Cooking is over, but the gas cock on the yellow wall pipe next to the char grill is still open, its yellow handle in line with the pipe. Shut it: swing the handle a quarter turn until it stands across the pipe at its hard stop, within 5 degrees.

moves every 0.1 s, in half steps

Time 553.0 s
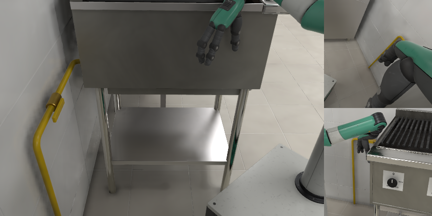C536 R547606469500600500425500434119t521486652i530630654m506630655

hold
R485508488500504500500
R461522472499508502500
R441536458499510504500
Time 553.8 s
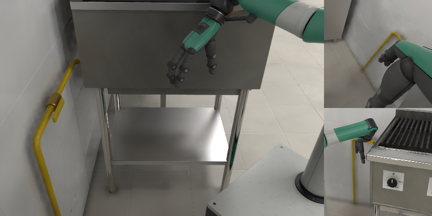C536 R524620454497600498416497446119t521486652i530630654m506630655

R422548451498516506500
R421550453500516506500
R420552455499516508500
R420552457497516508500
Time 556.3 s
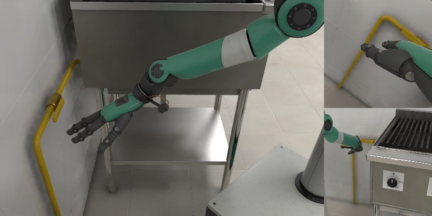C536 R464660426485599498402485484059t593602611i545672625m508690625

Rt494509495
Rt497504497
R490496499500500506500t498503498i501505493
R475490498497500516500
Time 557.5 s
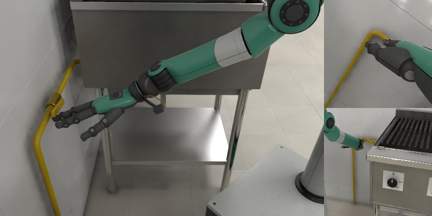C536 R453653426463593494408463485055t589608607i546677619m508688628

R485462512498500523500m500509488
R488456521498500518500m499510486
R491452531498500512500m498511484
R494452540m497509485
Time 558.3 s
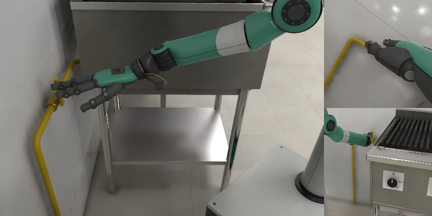C536 R450640441455589493412455484058t589608607i546677619m511695620

R500490542m492507486
R498490535m490507486
R498490531m486508485
R500490525m482508485
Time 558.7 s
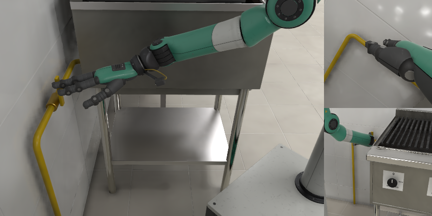C536 R450640445456590494413456479059t589608607i546677619m521696616

Rm479508485
Rm477507486
Rm475507486
R497486514m474506486
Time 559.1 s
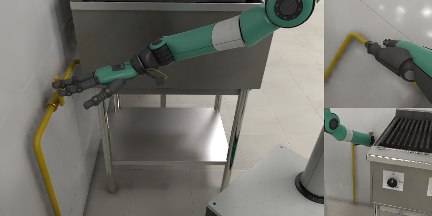C536 R450640445457590494413457477059t589608607i546677619m519697615

R505486493m473506486
R513486469m472506486
R538488465m477505486
R569494471m484505486
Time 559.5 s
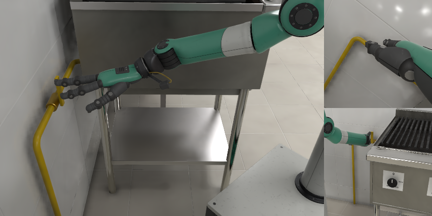C536 R456639439456590494412456482061t589608607i546677619m495700610

R588504480m490502490
R586512486m506497505
R558510493m516494513
R525506496m516494513
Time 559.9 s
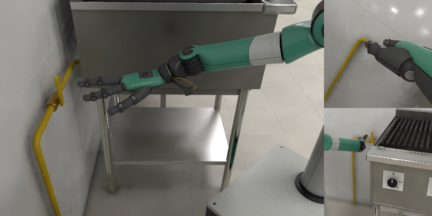C536 R470641437454588493413453485060t589608607i546677619m501698614

Rm511495509
hold
hold
hold
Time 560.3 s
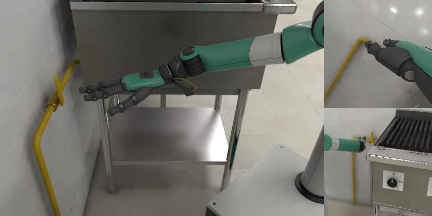C536 R470641436454588493413453485056t589608607i546677619m508692624

hold
hold
hold
hold
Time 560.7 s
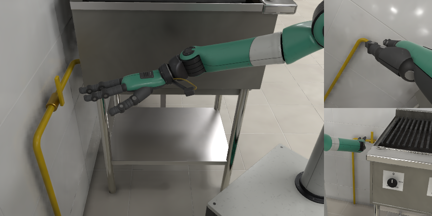C536 R470641436454588493413453486056t589608607i546677619m508691624

hold
hold
hold
hold
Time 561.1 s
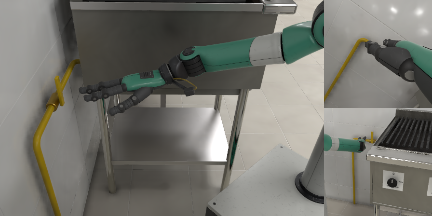C536 R470641436454588493413453486056t589608607i546677619m508691624

done
